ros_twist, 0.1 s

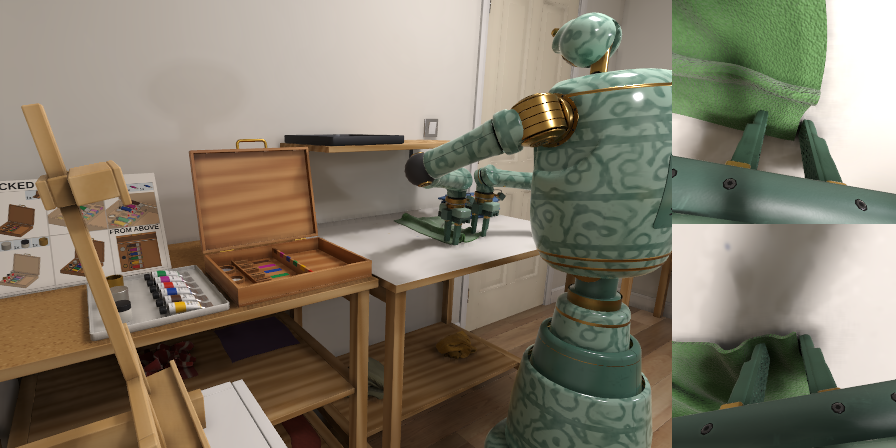R 471 -96 14, 8 1 -100, -99 -10 -8, 32. L 448 73 14, 7 -1 -100, -99 11 -7, 33. Base. Camera -520 1142 397, 83 -51 -23, -52 -85 0

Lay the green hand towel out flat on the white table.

right_twist: {linear: {x: 0.016, y: 0.001, z: -0.001}, angular: {x: 0.01, y: 0.01, z: -0.04}}
right_gripper: {position: 0.029}
left_twist: {linear: {x: 0.015, y: 0.001, z: 0.004}, angular: {x: -0.01, y: 0.02, z: -0.02}}
left_gripper: {position: 0.031}
cmd_vel: {linear: {x: 0.000, y: 0.000}, angular: {z: 0.00}}
